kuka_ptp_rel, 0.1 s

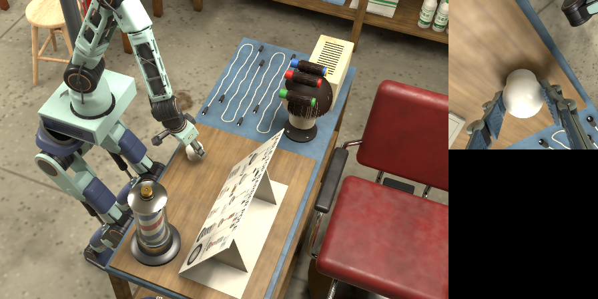R joints -14 20 -30 135 55 38 -129, 392 11 53, 13 32 -94, -92 39 0, 54. Torso joints 305. Base. Camera 900 -1014 1446, -23 59 -77, 93 38 1

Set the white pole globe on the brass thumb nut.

PTP_REL {A1 -0.53, A2 -1.22, A3 -0.73, A4 -0.02, A5 -1.77, A6 0.54, A7 1.64}
GRIP(48.1)
